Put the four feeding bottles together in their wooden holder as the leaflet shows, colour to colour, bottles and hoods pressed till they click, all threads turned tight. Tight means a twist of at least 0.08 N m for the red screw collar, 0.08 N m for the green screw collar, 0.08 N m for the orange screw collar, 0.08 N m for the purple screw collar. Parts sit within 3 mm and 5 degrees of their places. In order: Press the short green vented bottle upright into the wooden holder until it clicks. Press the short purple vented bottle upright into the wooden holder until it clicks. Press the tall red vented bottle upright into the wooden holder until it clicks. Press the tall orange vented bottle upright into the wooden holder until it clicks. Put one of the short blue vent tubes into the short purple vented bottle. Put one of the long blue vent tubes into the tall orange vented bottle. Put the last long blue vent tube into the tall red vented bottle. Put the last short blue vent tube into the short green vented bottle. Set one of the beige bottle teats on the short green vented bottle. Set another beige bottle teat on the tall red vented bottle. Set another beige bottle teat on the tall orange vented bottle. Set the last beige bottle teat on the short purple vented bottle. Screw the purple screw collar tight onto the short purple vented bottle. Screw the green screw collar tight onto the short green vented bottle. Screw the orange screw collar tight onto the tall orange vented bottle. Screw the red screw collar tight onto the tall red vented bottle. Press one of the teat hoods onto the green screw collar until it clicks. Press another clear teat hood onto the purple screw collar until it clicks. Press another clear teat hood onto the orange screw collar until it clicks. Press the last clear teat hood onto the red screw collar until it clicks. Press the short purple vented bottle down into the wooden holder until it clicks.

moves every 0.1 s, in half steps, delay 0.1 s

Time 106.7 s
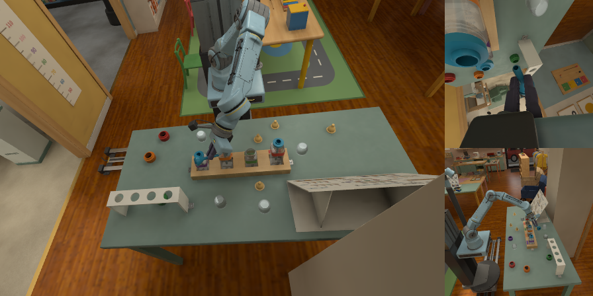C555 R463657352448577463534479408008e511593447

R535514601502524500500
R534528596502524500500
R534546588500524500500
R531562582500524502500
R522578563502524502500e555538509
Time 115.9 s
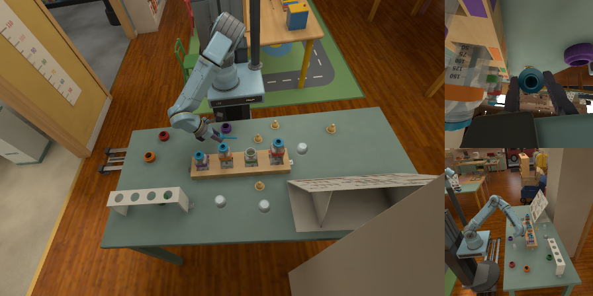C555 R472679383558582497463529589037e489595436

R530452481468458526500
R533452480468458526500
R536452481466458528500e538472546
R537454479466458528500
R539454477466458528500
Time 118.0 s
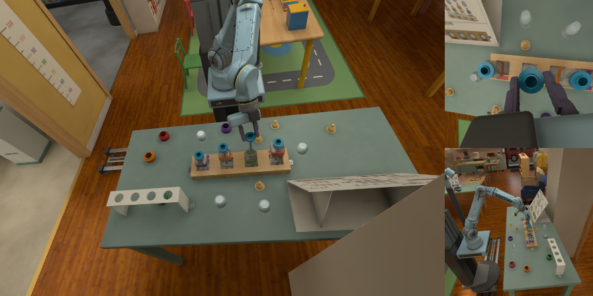C555 R504654364515586452405499469037e507581464

R500570500
R498582502
R498566500
R500542500e505512483
R500524502
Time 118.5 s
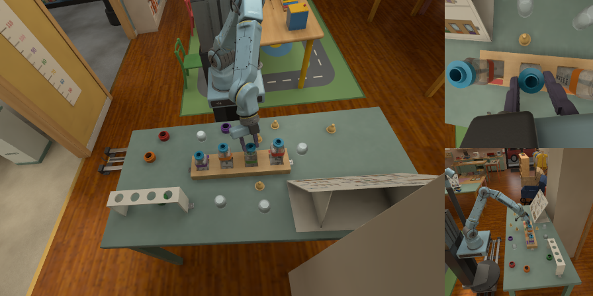C555 R504672364515586452405499469037e507585457

R500514500
hold
hold
R502500500500500500511
hold
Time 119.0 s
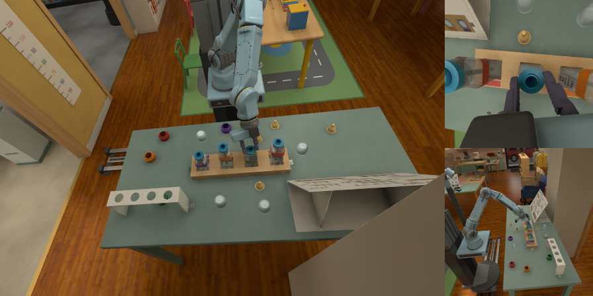C555 R504674364515586452405499469037e507585456

hold
hold
hold
hold
R501476506504498501500
R504456519507494504490
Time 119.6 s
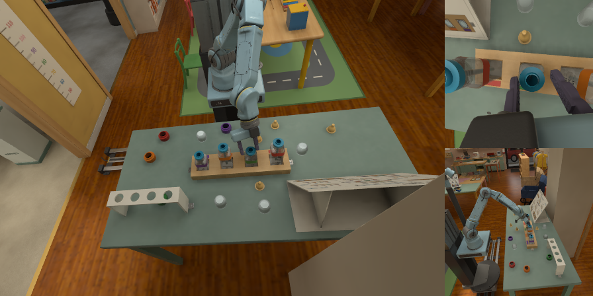C555 R505674364515586452405499469048e508585456

R512464551516482509500
R517490579527472516500
R519526589533466521500
R521556588533464521500e525506509
R522576586533464519500e533516496
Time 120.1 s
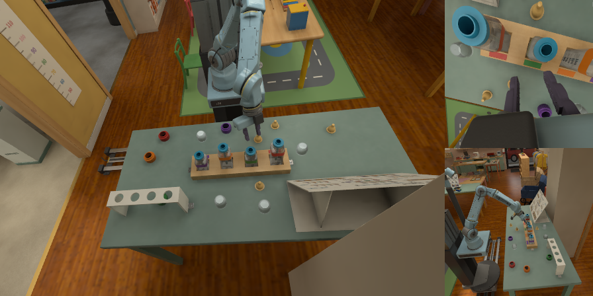C555 R508671381511596474415496448038e511581465

R521576580531468518500e533520490
R515562566527474516500e528520491
R511542547520480512500
R505522525511488506500
R500508508
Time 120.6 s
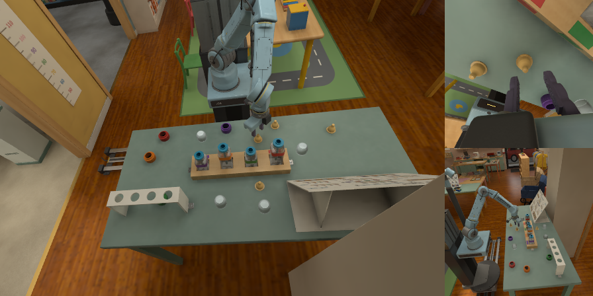C555 R512687398501600499430499429038e517585463

hold
R500500500
R500504500
R500528500
R498554498
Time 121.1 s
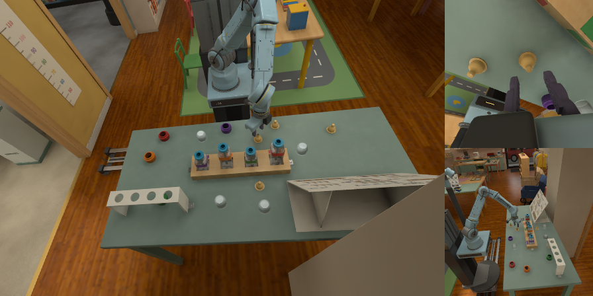C555 R512688399500600500431500428038e517586463

R499556496
R498542498
R496528499
R496514497
R496504497
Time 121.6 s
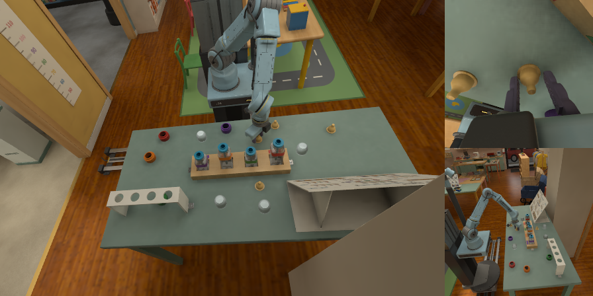C555 R512701399500600500431500427038e519592455

hold
hold
R500500500500500500486
hold
hold
hold
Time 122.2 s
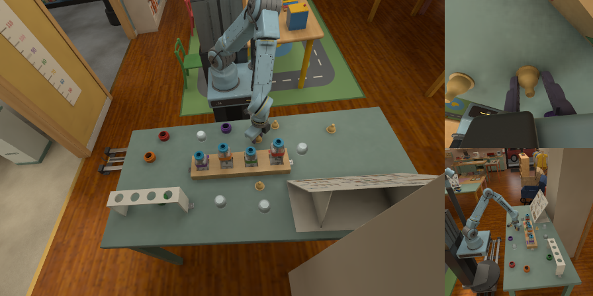C555 R512701398500600500431500428028e519592455

hold
hold
R500500500500500500495
hold
hold
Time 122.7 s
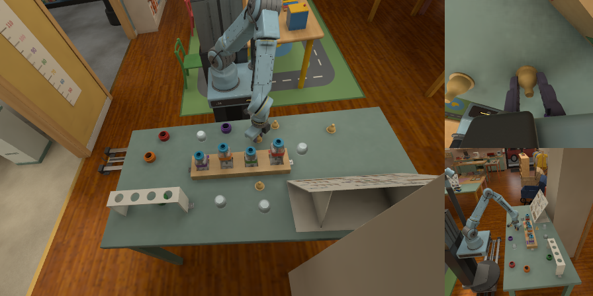C555 R512701398500600500431500428027e519592455

hold
hold
R500476500
R498450498500498500500e495478527
R494428487498492500500e488474528
R491414472498488500500
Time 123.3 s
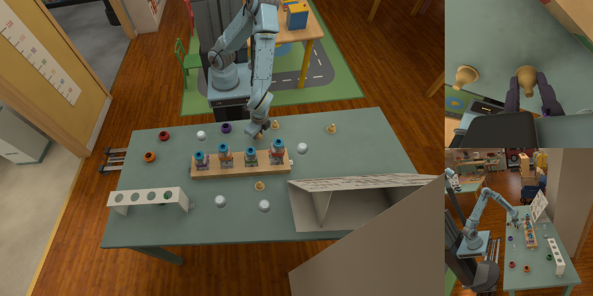C555 R511692397500600500433500426026e518588460

R484408456500486502500
R480416445500486502500
R479424433500484500500
R475432428498484500500
R473448419498486500500
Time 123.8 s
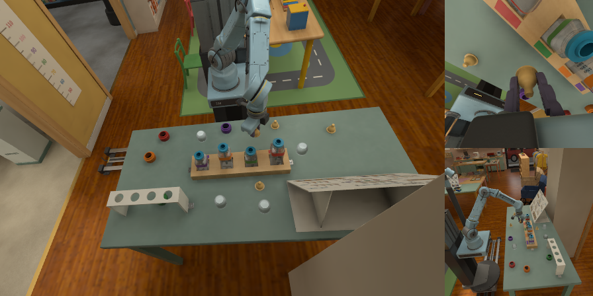C555 R506668381499600499444498417026e509585457

R472466417500488500500e485534444
R476496434500490500500e492536447
R485520454498492500500
R494520478
hold
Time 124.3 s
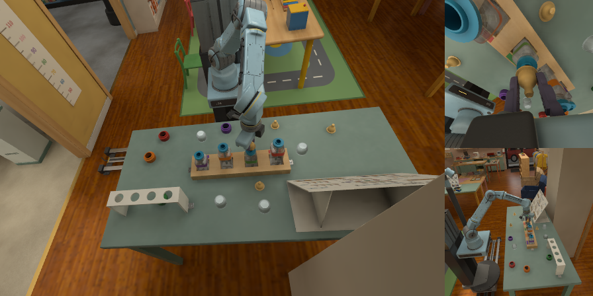C555 R500667366500600498451498413026e507592446

hold
hold
hold
R500506500500498498500
R502512500
R502516500
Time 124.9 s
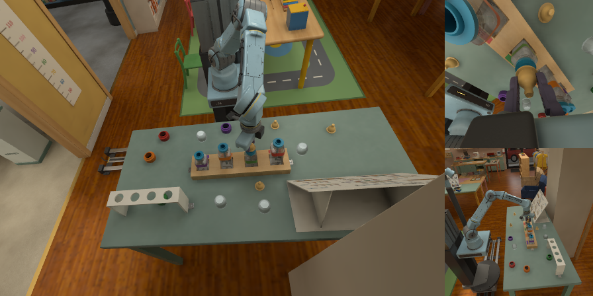C555 R500668366500600498452499412026e507593445

R500516500
R498514500
R498512500
hold
hold
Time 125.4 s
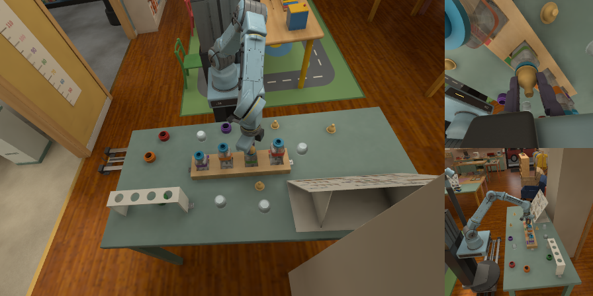C555 R501672366501600498452499412026e507594444

hold
R500500500500500500511
hold
hold
hold
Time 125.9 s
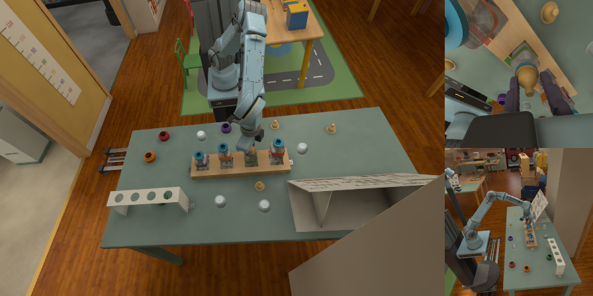C555 R501672366501600498452499412037e507594444

hold
hold
R502480502
R503456505500498500500
R504432501500490500500
R504420489500480500500
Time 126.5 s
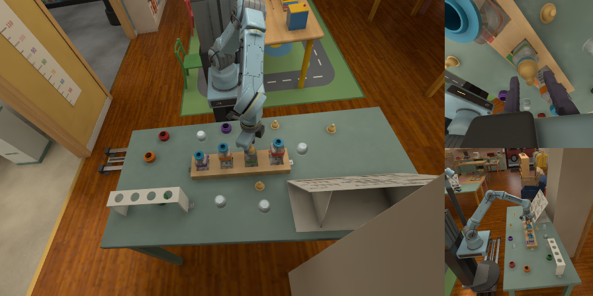C555 R501663367501600498455498411037e505591447

R507440465500476500500
R512474441502474500500e494542450
R514524431502474500500
R512564439500476500500
R508582449500476500500
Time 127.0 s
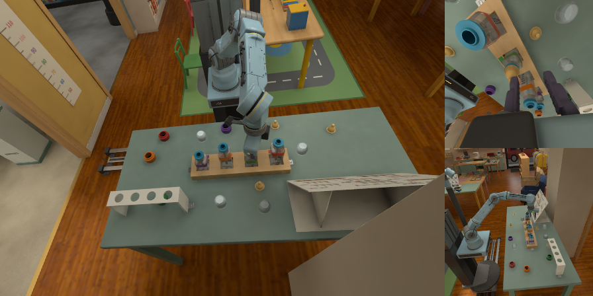C555 R504659354500600499475499403037e503598438

R509588457500474500500
R507592467500474500500
R507588475500478500500
R503572482500482502500
R502554490500486500500
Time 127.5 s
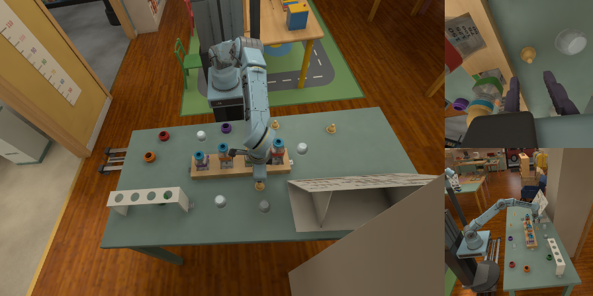C555 R506684344500600500499500400037e502616424

R500526498500492500500
hold
hold
R500500500
R500506500e508504500
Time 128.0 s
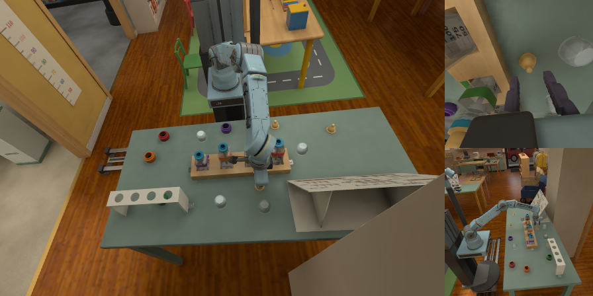C555 R506688344500600500503500400037e502617423

R498530498500502500500
R498554498
R498556498
R500544498
R501526496
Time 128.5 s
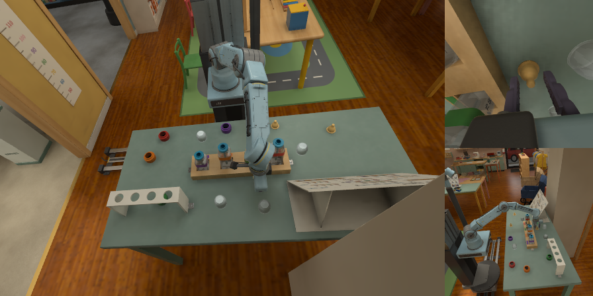C555 R505698343500600500502500400037e503621421

R501514496
R501504496
hold
hold
R500500500500500500487
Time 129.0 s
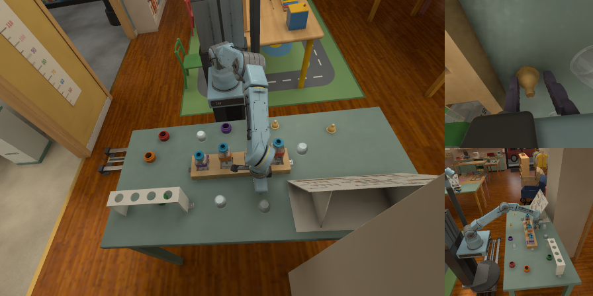C555 R506701342500600500502500400037e503624420

hold
hold
R500500500500500500493
hold
hold
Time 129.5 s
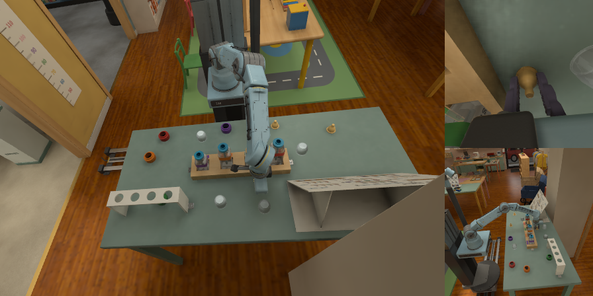C555 R506701342500600500502500400026e503624420

R498500500500500500506
hold
R500500500
hold
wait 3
R500480500
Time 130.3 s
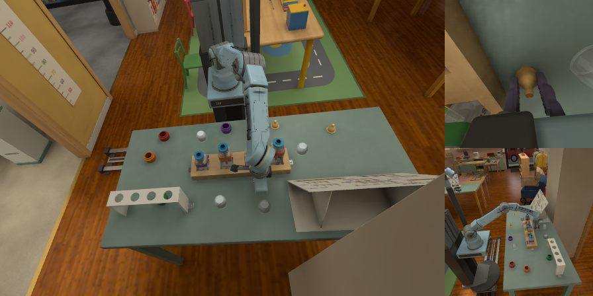C555 R505701342500600500502500400026e503624420

R500456502
R503432505
R507418507
R511410514
R516410522e510456534
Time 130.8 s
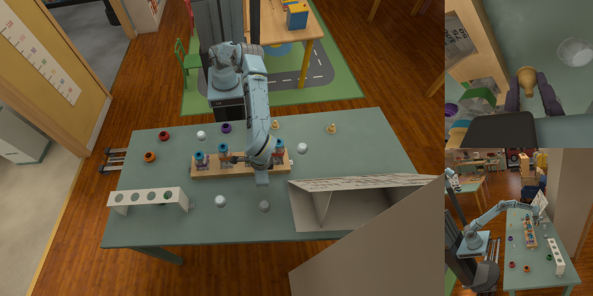C555 R507682344500600500502500400026e502615425

R525416529500500500500
R530420536
R532426543498500500500
R539434550
R546446558
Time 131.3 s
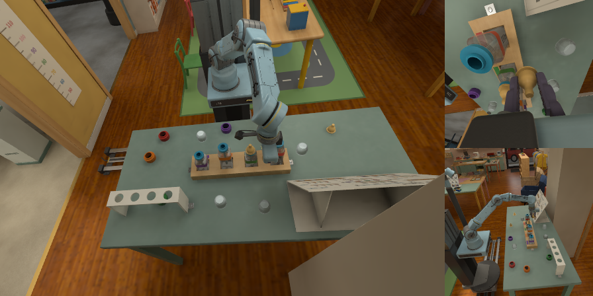C555 R514662354500600498502498400026e505603434

R545462560
R537486550
R526508534
R515512517
R505504505
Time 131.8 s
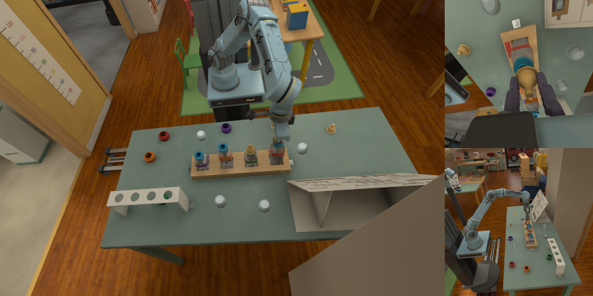C555 R524657367500600498502498400026e510593447

hold
hold
R500506500498500498500
R500512500e507500505
R500514500498500500500
R502516500
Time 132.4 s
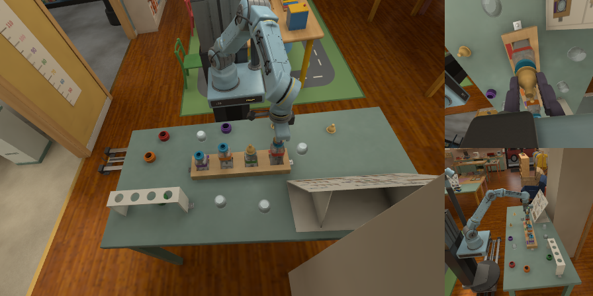C555 R524659367501600497502497400026e511593447

R498514500
R500512500
hold
hold
hold
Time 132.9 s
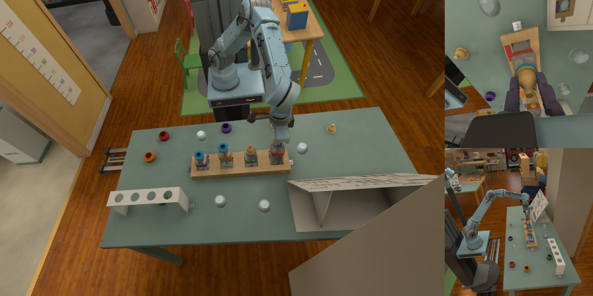C555 R524662367501600497502497400026e511593447

R500500500500500500511
hold
hold
hold
hold
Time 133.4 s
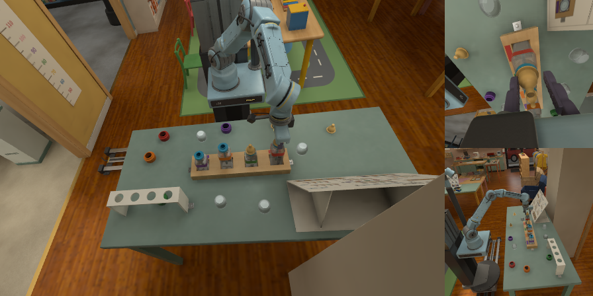C555 R524662367501600497502497400037e511593447

hold
R499478504
R500452510
R502430523
R505428536
R508466563502500500500
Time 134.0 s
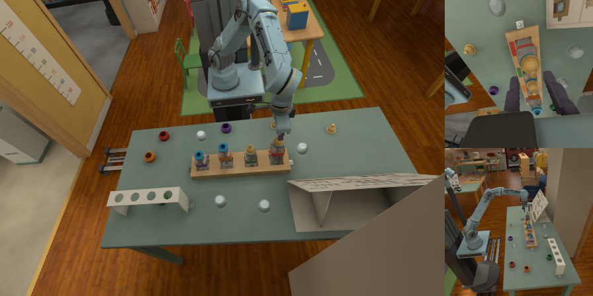C555 R525649371501600497502497400038e509588453

R512514584
R514548586502500500500e504466562
R510562582e506476552
R510568575502500500500e504482540
R508572573e506488532
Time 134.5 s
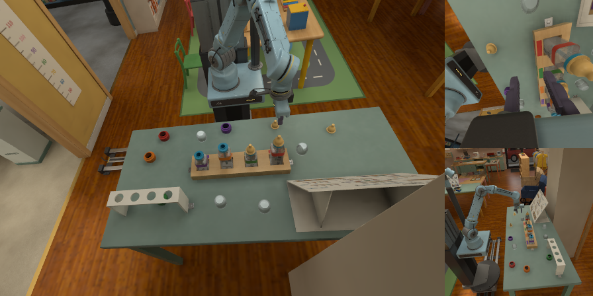C555 R528661394501600499502499400037e509579468

R510576571502500502500
R509574569
R509578569
R508574563502500500500
R508560551
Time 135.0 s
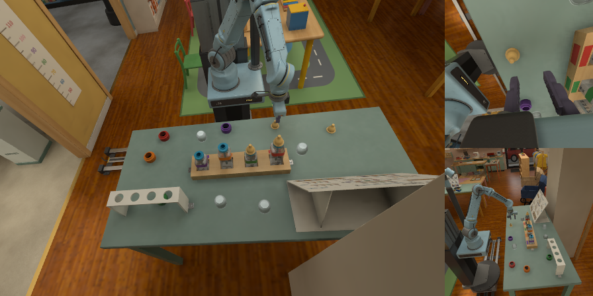C555 R530682412500600500502500400038e512578473

R505546538
R502524519
hold
hold
hold
R498528500
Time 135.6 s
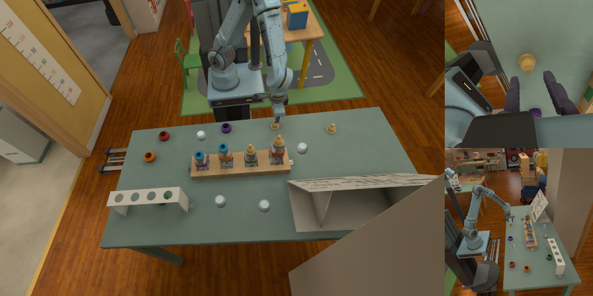C555 R531688417500600500502500400037e514579473

R496556501
R496560499e524526470
R498544498e521522476
R501526496
R499514494
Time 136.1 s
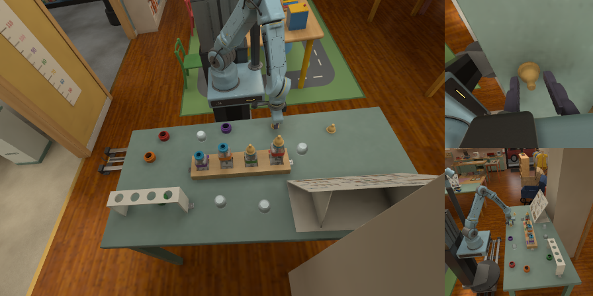C555 R530699417500600500502500400037e519584467

hold
hold
R500500500500500500486
hold
hold
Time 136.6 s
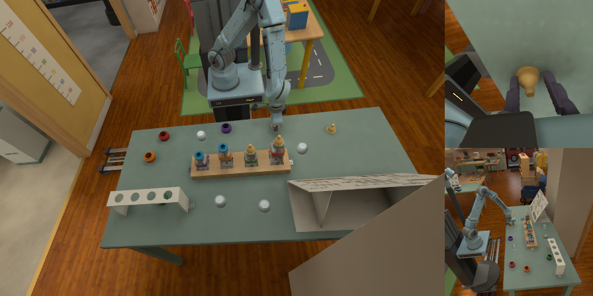C555 R530701416500600500502500400030e519585465

hold
hold
hold
R500500500500500500495
hold
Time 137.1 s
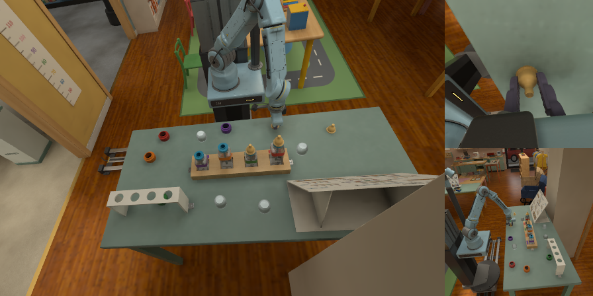C555 R530701416500600500502500400027e519585465

hold
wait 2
R500476500
R495448495
R479428482
R464420466
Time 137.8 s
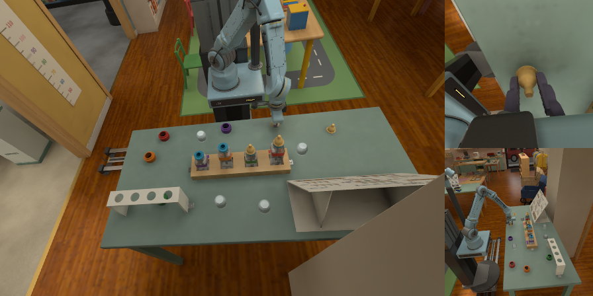C555 R529694416500600500502500400026e515581469

R450420455500500500500
R443428448e461484502
R438436443e467490493
R433438438e468494486
R431442437498500500500e469498480
